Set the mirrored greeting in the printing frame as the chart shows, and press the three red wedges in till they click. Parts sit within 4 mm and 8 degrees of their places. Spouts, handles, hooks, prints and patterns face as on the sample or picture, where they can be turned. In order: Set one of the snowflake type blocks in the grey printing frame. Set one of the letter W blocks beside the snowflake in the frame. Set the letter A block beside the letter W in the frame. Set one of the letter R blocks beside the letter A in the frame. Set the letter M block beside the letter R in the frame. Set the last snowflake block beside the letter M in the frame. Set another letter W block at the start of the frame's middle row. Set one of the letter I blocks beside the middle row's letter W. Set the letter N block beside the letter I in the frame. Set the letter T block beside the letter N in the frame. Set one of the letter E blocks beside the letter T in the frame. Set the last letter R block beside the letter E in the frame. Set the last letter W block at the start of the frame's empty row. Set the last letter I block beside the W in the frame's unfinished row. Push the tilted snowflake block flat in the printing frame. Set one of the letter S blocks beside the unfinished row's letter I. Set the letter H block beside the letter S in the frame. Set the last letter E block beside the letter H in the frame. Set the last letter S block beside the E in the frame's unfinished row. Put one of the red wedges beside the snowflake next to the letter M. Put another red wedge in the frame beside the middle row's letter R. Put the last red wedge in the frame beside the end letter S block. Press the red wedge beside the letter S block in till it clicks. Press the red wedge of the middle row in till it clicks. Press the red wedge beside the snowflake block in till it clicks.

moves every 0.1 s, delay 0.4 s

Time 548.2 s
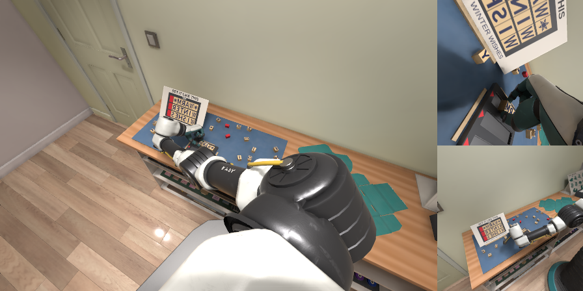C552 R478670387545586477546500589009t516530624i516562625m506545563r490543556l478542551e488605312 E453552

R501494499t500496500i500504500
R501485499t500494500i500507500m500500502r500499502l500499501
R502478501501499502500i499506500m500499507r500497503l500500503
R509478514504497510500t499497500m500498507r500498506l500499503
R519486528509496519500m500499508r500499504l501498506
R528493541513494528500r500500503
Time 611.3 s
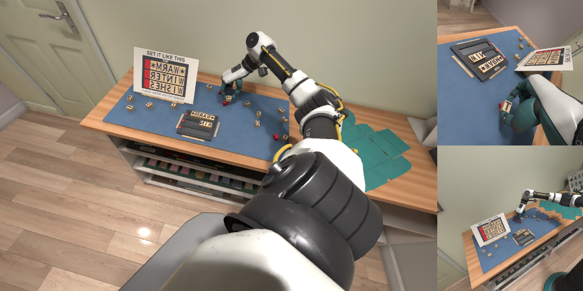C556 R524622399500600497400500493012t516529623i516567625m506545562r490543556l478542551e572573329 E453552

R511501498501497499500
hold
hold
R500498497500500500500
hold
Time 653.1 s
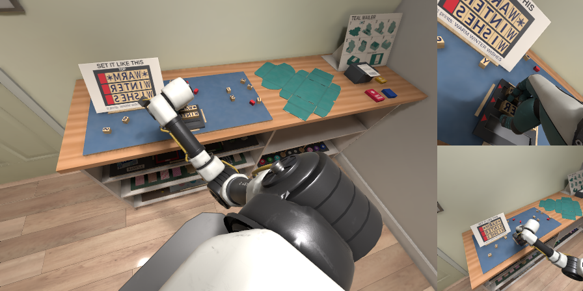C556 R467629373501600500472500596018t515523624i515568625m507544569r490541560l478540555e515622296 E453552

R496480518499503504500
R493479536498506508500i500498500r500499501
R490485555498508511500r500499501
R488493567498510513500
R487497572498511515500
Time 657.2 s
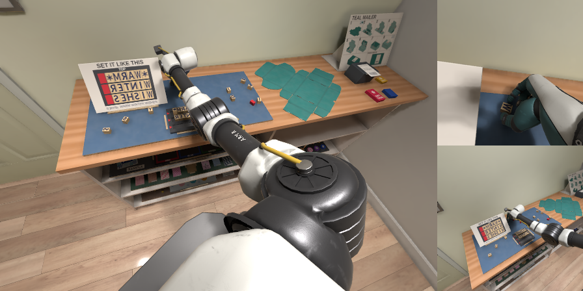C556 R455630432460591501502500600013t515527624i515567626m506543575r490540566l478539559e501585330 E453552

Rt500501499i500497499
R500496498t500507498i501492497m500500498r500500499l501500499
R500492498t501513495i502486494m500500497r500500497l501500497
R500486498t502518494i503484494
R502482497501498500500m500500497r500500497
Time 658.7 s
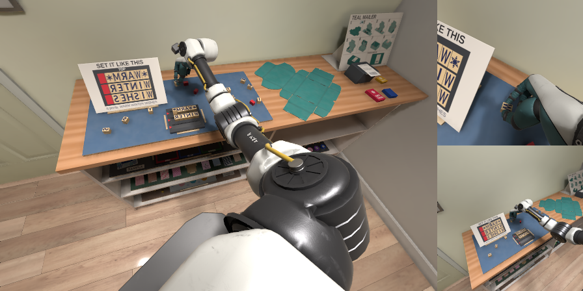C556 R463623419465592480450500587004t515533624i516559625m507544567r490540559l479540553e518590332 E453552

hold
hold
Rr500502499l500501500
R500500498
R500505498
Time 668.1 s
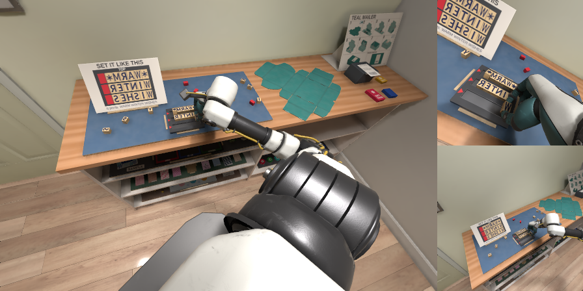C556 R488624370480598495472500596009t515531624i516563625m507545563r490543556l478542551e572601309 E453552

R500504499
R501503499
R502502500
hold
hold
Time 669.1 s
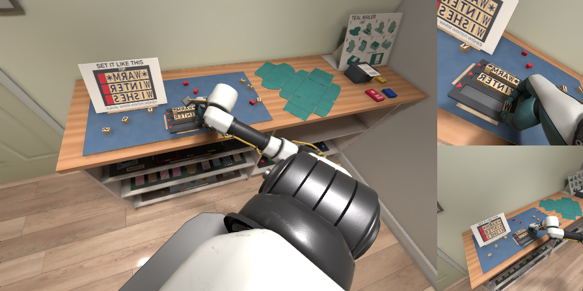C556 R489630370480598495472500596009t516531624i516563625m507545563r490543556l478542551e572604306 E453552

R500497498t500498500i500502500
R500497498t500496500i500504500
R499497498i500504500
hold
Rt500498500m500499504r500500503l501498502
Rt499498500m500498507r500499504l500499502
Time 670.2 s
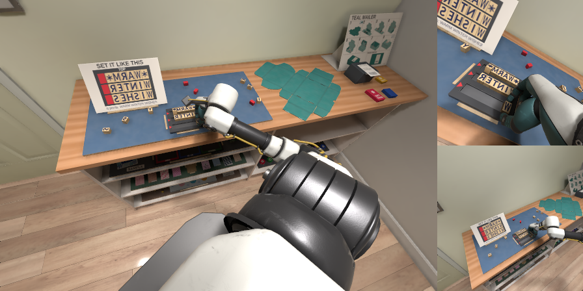C556 R489629370480598494472500596016t516525624i516569626m507544569r490541560l478541553e573603307 E453552

R534481521504506482500r500500502
R547488529505508477500m500500502l500500502
R556495534505510475500
R558498535505510476500l501500501
R560499535504510478500m500500501
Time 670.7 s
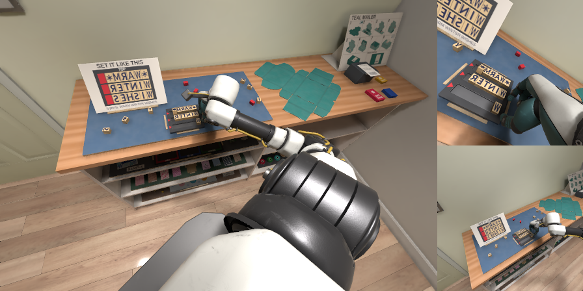C556 R497622374493600498476500597017t515525624i515570626m506544573r490540565l478540557e576594313 E453552

R560499535502510480500
R559499534501510482500l500499501
R559500534501510485500
R555502531501509487500
R547505526501507490500
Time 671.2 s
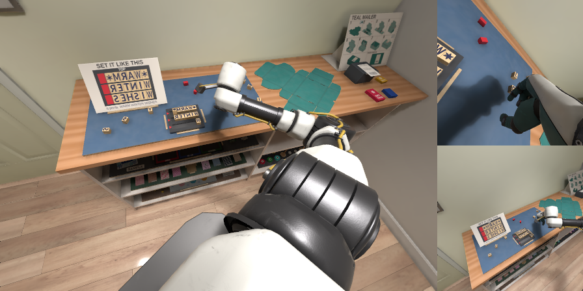C556 R524622390528596502491500600017t515525624i515570626m506543574r490540566l479540558e579584318 E453552

R535507519501505494500
R526505514501503497500
R516503508501502499500
hold
R501499499
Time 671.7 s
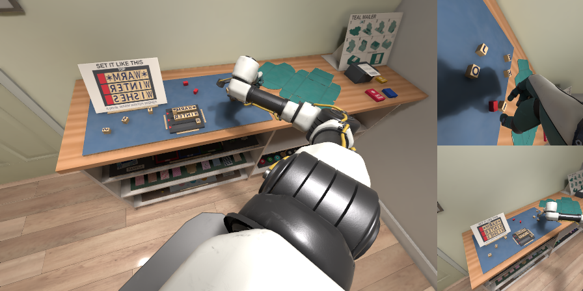C556 R551623405549587497506501600017t515525624i515570626m506543574r490540566l478539559e580580320 E453552

hold
hold
hold
hold
R500498498
hold
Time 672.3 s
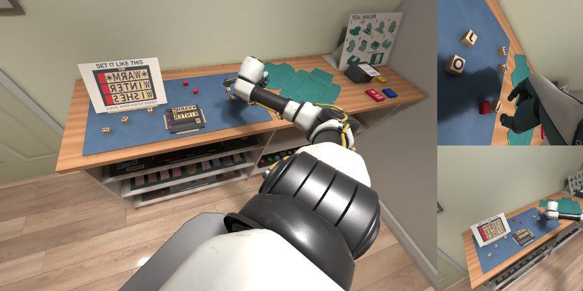C556 R557625408550587496508500600017t515525624i515570626m506543574r490540566l478539559e580580320 E453552

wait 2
R501505498500498500500
R501512498500497500500
R501514498
R500510498500499500500
R499504498
hold
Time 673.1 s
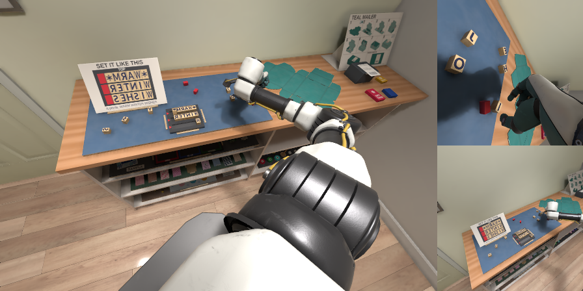C556 R557625408550587496508500600017t515525624i515570626m506543574r490540566l478539559e580579320 E453552

hold
R500498499
hold
Rt500504500i500494500
R500499499
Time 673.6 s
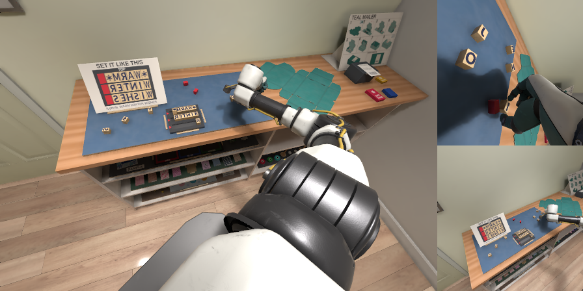C556 R557630407550587497505500600017t515525624i515570626m506543574r490540566l478539559e580583318 E453552

Ri500494499
Rt500503500i501493499
R500497499t499503500i500498500
R500494499t500505499i501495499m500500499
R500490499t501511497i502489497m500500497r500500497l501500498
R500484498t502516495i503483494
R494480495499499497500m500500497r500500497l501501497
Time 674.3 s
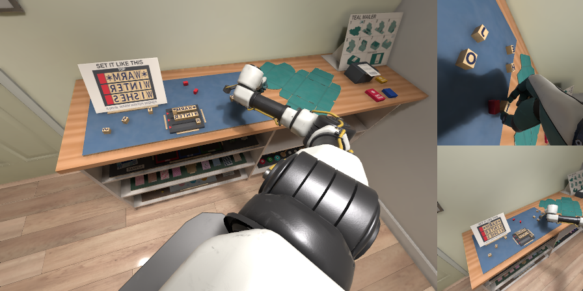C556 R557631408550587497505500600011t515528624i515563625m506543574r490540566l478539559e579584318 E453552

R485477491498497492500t502516495i502482494m500500497r500500497
R470481483498496489500i502483494m500500497l501500498
R455489476498494488500m500500497r500500497l500500498
R444496470498493489500m500500497r500500497l500500498
R439498466498492491500
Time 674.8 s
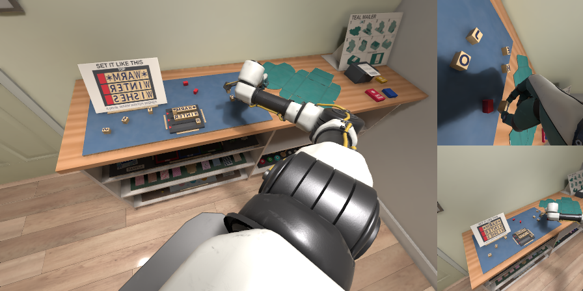C556 R556625407552585497504501600008t515530624i516562625m506544571r490540563l479540557e579582320 E453552

R439498465499492494500m500500497r500501497l500501498
R439499464499492497500
R440499465500492500500m500500497l500501498
R441499465500492502500
R441499465500493505500m500501498r500501499
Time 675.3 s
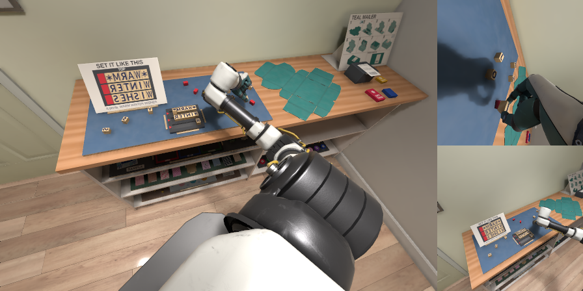C556 R533621395566575502493504600008t515530624i516562625m507544567r490540559l479540554e548611312 E453552

R443500467500493507500
R449501470500494509500
R457503474499495510500r499501499l500501499
R468505480499496509500
R477504486499497508500
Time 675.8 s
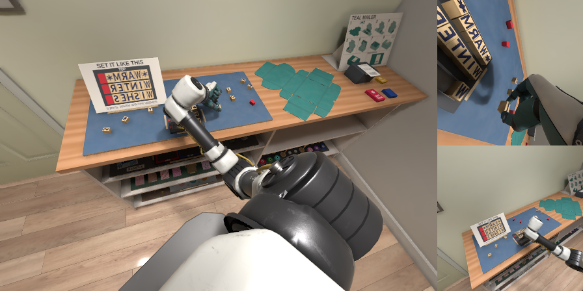C556 R506621380564576510481504598009t515530624i516562625m507544563r490541557l478541552e524621300 E453552

R487502491500498506500
R494500495500499504500
hold
hold
hold
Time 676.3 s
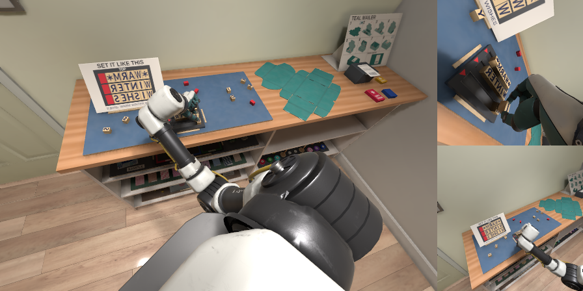C556 R485623369550585514472501596009t515530624i516562625m507545563r490542556l478542551e508623286 E453552

R500504500
R499509500
R499510499
R499507499500500500500
R500504499
R501503499
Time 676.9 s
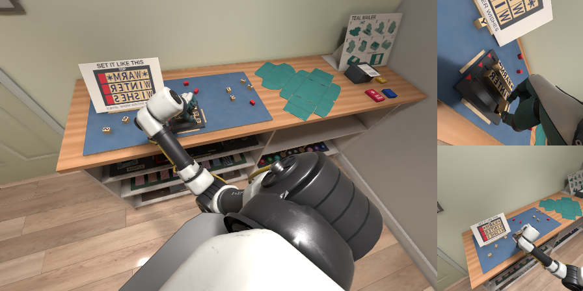C556 R484625369548586514472500596009t515530624i516562625m507545563r490542556l478542551e508624285 E453552

R502503499
R503502500
hold
R501499499
Rt503517495r500501500
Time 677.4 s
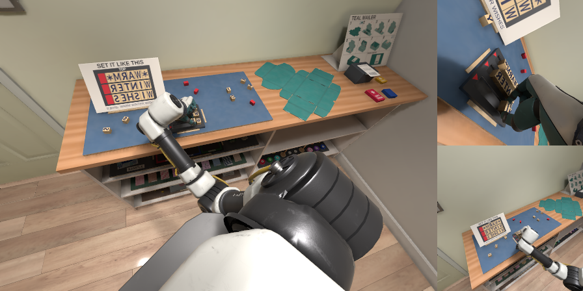C556 R484629369548586514472500596009t515530624i516562625m507545563r490542556l478542551e509624284 E453552

hold
R500498499
R500498498t501509498i501491498
R501497497t499500500i500500501r500499500
R501497496t499498500i500502500
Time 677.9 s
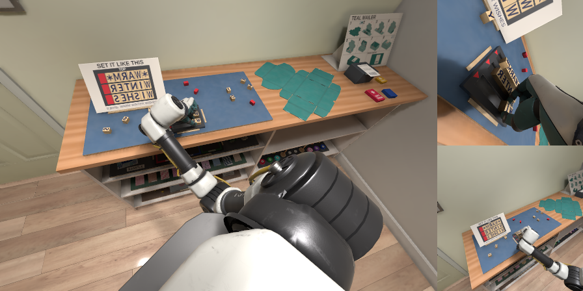C556 R484630369548586514472500596009t516530624i516562625m507545563r490543556l478542551e510624284 E453552

Rt499496500i500503499
Rt500495500i500503499
Rt500498500
Rt500499500
Ri500502500m500499504r500499502l501498502
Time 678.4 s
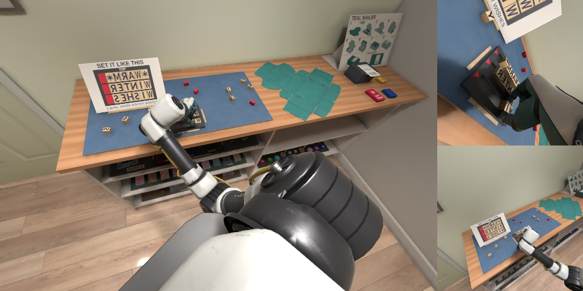C556 R485630368548586514472500596011t516529624i515565626m507545563r490542556l478542551e511624284 E453552

hold
Rm500499504
R500496499r500500502l500500501
R500491499m500500501l500500501
R498485501500500502500l500500501
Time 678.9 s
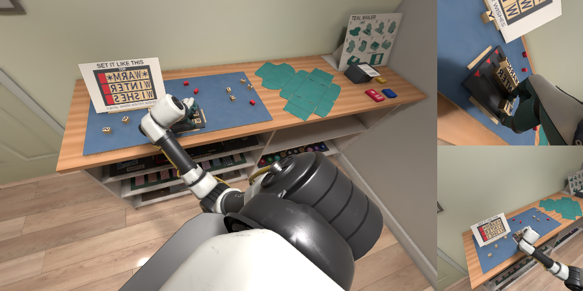C556 R485630368548586514472500596016t516525624i515568625m507544563r490542556l478542551e510625284 E453552

R490480508497500510500m500500503r500499503l500499504
R481479516494500520500m500500505r500498503
R474484524491500529500m500500505r500498503l501499504
R471493528490500533500m500500503r500499503
R472499526490500532500t499499500m500500502l501500502
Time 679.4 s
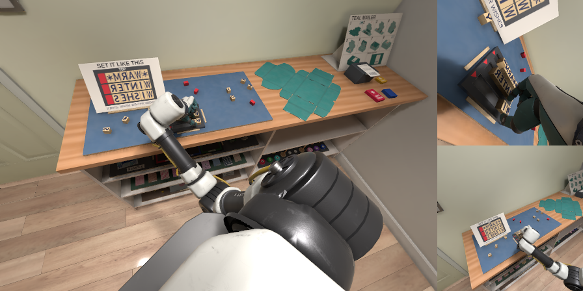C556 R484627368547587514472500596016t516525624i515569625m507543567r490541559l478540553e510624285 E453552

R475502522492500529500r500500502l500500502
R480501516494500523500m499500502
R486501510495500516500r500501501
R492500505497501509500r500501501
Rr500501501
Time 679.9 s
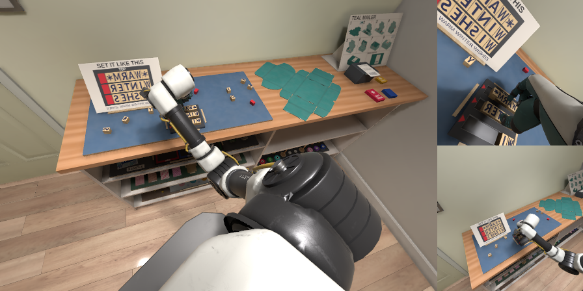C556 R469623380500600499472501596017t515525624i515569625m507543573r490539564l479539558e519617305 E453552

R499499499501500501500
hold
hold
R500501500
R499504501
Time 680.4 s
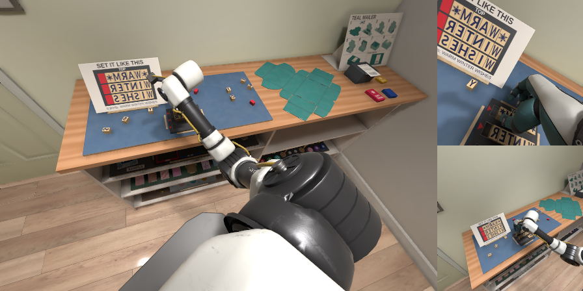C556 R464624384481598494472501596017t515524624i516569625m506543574r490540566l478539560e523616309 E453552

R499505501
R499504500500500501500
R500502500
R500500501
R499499502
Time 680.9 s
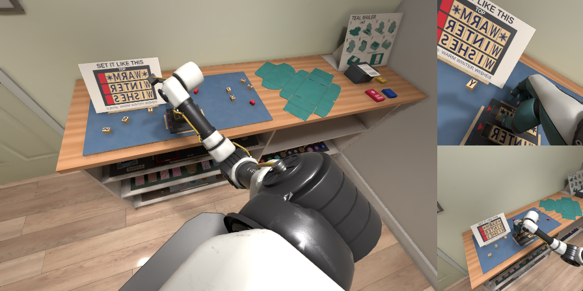C556 R463625385481598494472500596017t515524624i516569625m506543574r490540566l478539560e523616308 E453552

R499499502
R499500500
R500501499
hold
hold
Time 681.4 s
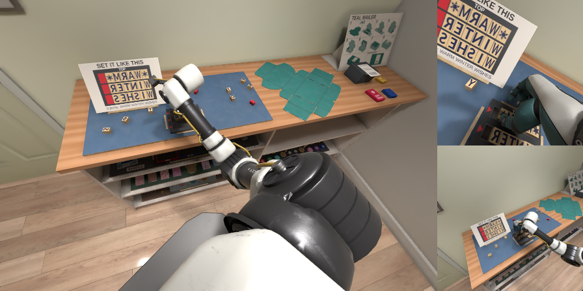C556 R463627386480598494472500596017t515524624i516569625m506543574r490540566l478539560e523616308 E453552

R500493498t500499500i499501500
R498488497500498500500
R485484491501490500500
R470485483501480500500
R454490475500470500500
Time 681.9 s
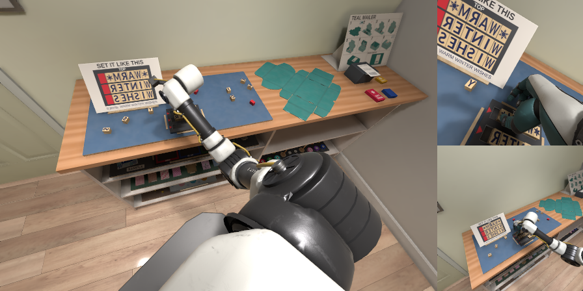C556 R463627386480598494472500596017t515524624i516569625m506543574r490540566l478539560e523616308 E453552

R446495472500465500500
R443498470500462500500
R442498469500461500500
R442498469500461500500
R443498468500461500500
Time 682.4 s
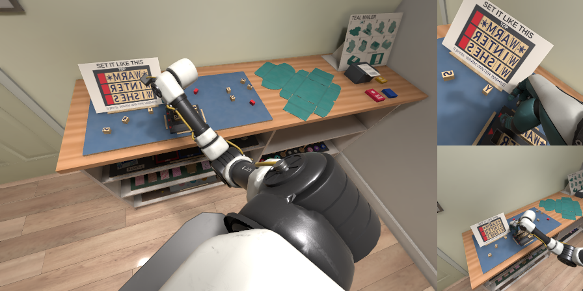C556 R453622381482598490450500587019t515523624i515570625m506543575r490540566l478539560e516614309 E453552

R444499469500463501500
R448501471500466501500
R456504475500471501500
R467505481501477500500
R478504487501485500500
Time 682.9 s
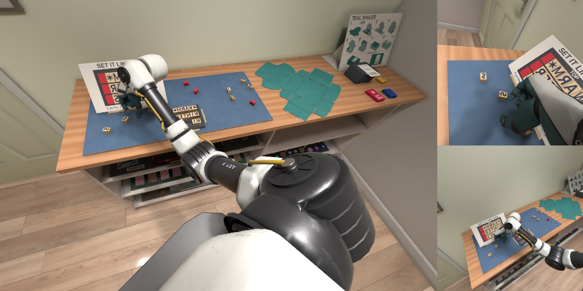C556 R422622364494598480405501531019t515523624i515570625m506543575r490540566l478539560e489602309 E453552

R486502492501490500500
R494500495
hold
hold
hold
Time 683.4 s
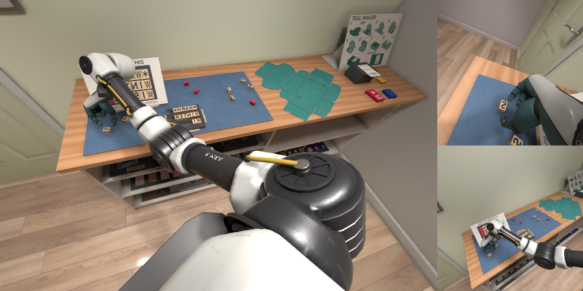C556 R405625355502598479400501492019t515523624i515570625m506543575r490540566l478539560e478590310 E453552

R500498499
R500499499
R500505499
R500511499500500501500
R501513498
R501510498
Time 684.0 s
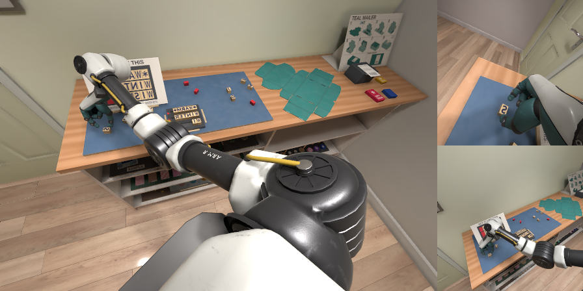C556 R403625355503598480401501488019t515523624i515570625m506543575r490540566l478539560e476588310 E453552

R500505498500500500500
hold
hold
hold
Rt500505500i500495500
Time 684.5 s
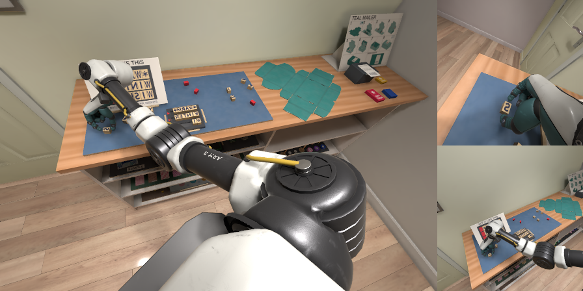C556 R403631354502598479401500488019t515523624i515570625m506543575r490540566l478539560e477590309 E453552

R501499499
Ri500495500
Rt500504500i500495500
Rt500503500i500495500
Rt500504500i500494500
R500496498t500503499i500495498m500500499
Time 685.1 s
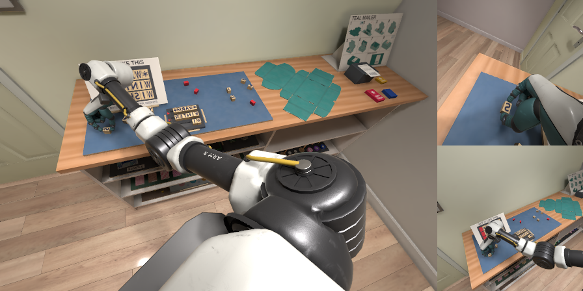C556 R403631355502598479401500488012t515528624i515566625m506543574r490540566l478539560e477589310 E453552

R500493498t501509497i502489496m500500497r500500498l501500498
R500488498t502516495i503484494r500500497
R503482499t502518495m500500497l501500497
R515478503500499500500i502485495m500500497r500500497l501500497
R532478508500497500500m500500497r500500497
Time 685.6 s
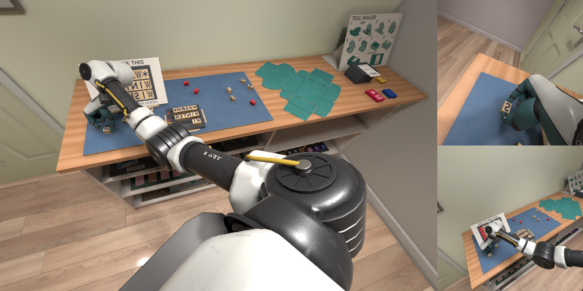C556 R403630355502598479401500488010t515528624i515563626m506543574r490540566l478539560e477589310 E453552

R550485513500496500500m500500497l501500498
R562492515500494500500m500500497r500500497l500500498
R567498516500494499500
R568498517499494499500m500500497r500501497l500500498
R568498517499494500500
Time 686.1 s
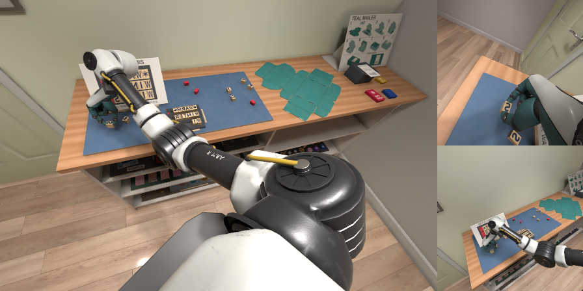C556 R414622358502598480401499485008t515530624i515562625m506543569r490540561l479539555e483593313 E453552

R568498517499494500500m500500497l500501498
R569499517500493500500
R568499517500493499500m500501498r499501499
R568499517500494500500
R567498517499495500500l500501499
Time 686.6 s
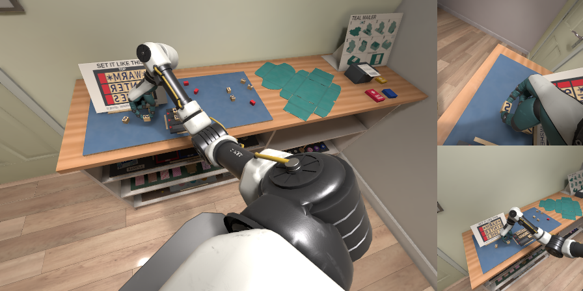C556 R444621365504598480403500477008t515530624i515562625m506544565r491541558l479539553e503600320 E453552

R568498517500494500500m500501499r500501499
R567498517500494499500
R566499517500494499500
R564499516499494500500
R555501513500495500500
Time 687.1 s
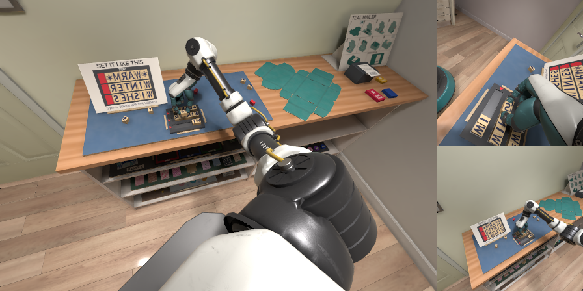C556 R481622375507598481406500465009t515530624i515562625m506545563r490542557l478541551e538595329 E453552

R546504511500496500500
R532504507
R522503504500498500500
R512501501
R504499499500499499500
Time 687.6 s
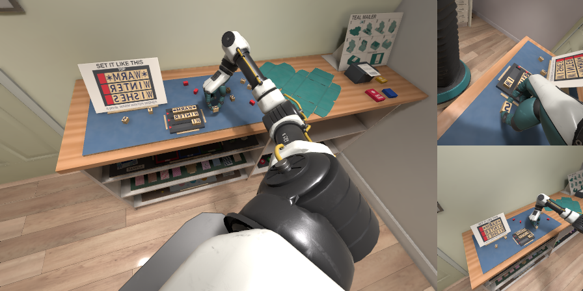C556 R510623383508598481410500457009t515530624i515562625m506545562r490542556l478541551e555585332 E453552

hold
hold
hold
R500503498
R500509498
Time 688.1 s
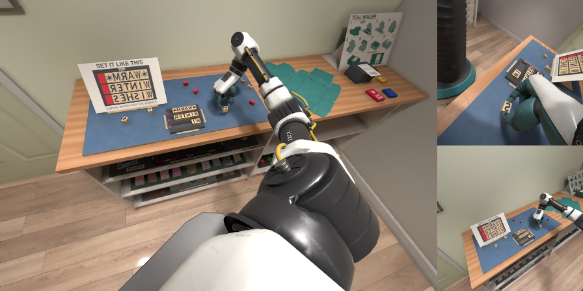C556 R516624384509598481411500455009t515530624i515562625m506545562r490542556l478541551e556584332 E453552

R500513498
R500512499
R500509499
R500506498
R500502498501500500500
